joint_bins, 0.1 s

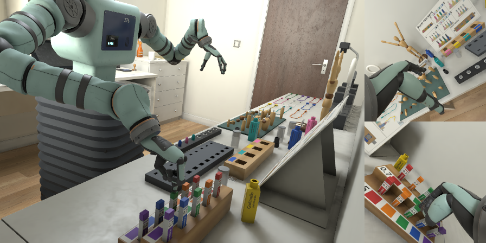R joints 26 67 -36 98 43 -53 72, 529 -399 97, 17 -2 -98, 97 -17 18, 0, tips 18 37 68, 15 40 104, 5 37 62. L joints 6 62 16 143 96 -116 79, 355 333 267, 0 0 -100, -100 0 0, 81, tips 13 10 103, 18 -89 104, 3 -90 105. Torso joints 272. Base. Camera 722 -863 396, -36 89 -29, 91 40 10

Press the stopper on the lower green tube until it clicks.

131 134 126 133 132 125 131 0 128 128 128 128 128 128 128 128 128 127 128 130 128 128 128 127 255 128 128 128 128 128 128 128 128 128 128 128 128 128
